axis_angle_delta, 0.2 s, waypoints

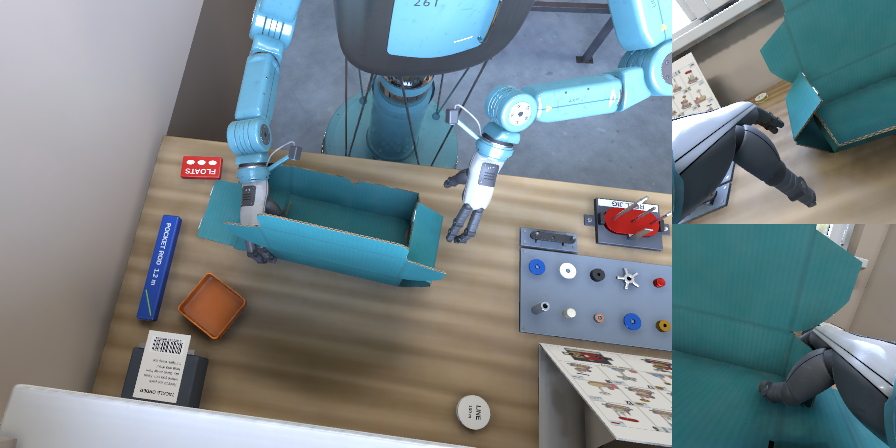R 483 -360 19, 54 34 -77, 80 -47 36, 44, tips 27 21 123, 20 80 125, 4 79 125. L 464 -13 69, 5 -31 -95, -99 12 -10, 96, tips 15 12 123, 21 -106 124, 4 -106 125. Base. Camera 785 -275 969, -33 4 -94, 11 99 0

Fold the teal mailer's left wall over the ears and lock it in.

right position: 0.2 0.2 -1.1; rotation: -0.99 0.13 -0.01 1.5; gripper: 5.1; thumb: -1.1 -0.8 0.1; index: 0.0 -0.2 0.0; middle: 0.0 0.0 0.0
left position: 0.0 0.0 -1.0; rotation: -0.95 -0.17 0.28 5.4; thumb: 0.0 0.0 0.0; index: 0.0 0.0 0.0; middle: 0.0 -0.1 0.0
base: 0.0 0.0 0.0
